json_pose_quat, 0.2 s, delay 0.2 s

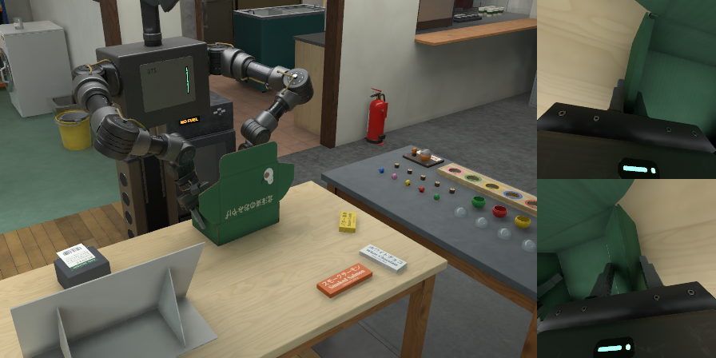R 468 -93 55, 43 20 -88, -8 -96 -26, 45. L 487 139 28, 38 -3 -93, -8 -100 0, 9. Base. Camera 1660 -912 916, -66 60 -44, 67 74 0
{"right": {"position": [0.468, -0.093, 0.055], "rotation": [0.118, -0.968, 0.068, -0.212], "gripper": 0.045}, "left": {"position": [0.487, 0.139, 0.028], "rotation": [0.006, 0.980, -0.040, 0.193], "gripper": 0.009}, "base": [0.000, 0.000, 0.000]}

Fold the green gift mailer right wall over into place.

{"right": {"position": [0.468, -0.099, 0.039], "rotation": [0.018, -0.977, 0.047, -0.207], "gripper": 0.029}, "left": {"position": [0.489, 0.138, 0.025], "rotation": [0.008, 0.977, -0.041, 0.207], "gripper": 0.007}}
